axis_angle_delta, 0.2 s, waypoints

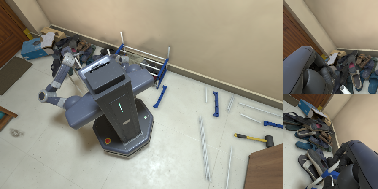R 541 -200 348, 32 11 -94, 90 27 34, 18, tips 17 24 106, 17 70 108, 7 43 74, -10 40 66, -22 39 59. L 580 76 606, 44 -11 -89, -90 3 -44, 0, tips 22 -44 81, 17 -49 125, 6 -43 75, -10 -41 66, -22 -38 60. Base. Camera -518 56 1586, 43 -22 -88, -54 -84 -5

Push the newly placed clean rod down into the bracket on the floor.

right position: 0.0 0.0 -0.1; gripper: 1.8; thumb: 0.0 0.0 0.0; index: 0.0 0.1 0.0; middle: 0.0 0.0 0.0; ring: 0.0 0.0 0.0; little: 0.1 0.0 -0.1
left position: 0.0 0.0 -0.1; rotation: -0.02 -1.00 -0.01 0.1; gripper: 0.3; thumb: 3.0 -3.4 0.7; index: 0.3 -7.5 -1.0; middle: -0.3 -4.8 5.0; ring: -0.2 -1.9 4.4; little: -0.3 -0.4 2.5
base: 0.0 0.0 0.0
